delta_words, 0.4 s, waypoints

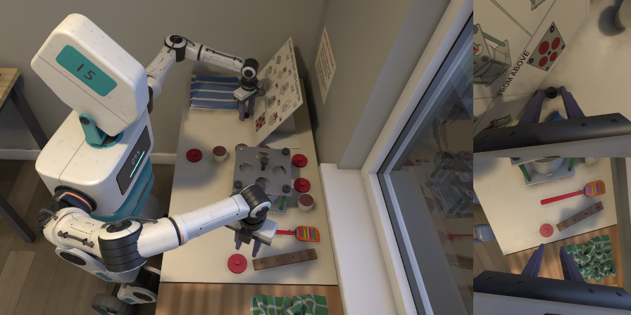R 76 979 445, 0 100 0, 91 0 -42, 40. L 97 1159 1164, 0 100 0, -70 0 -71, 44. Base. Camera 1172, 4 78 62, 100 -5 0

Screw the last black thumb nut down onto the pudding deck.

L right 1 tipaway 0 close 44 B500500500
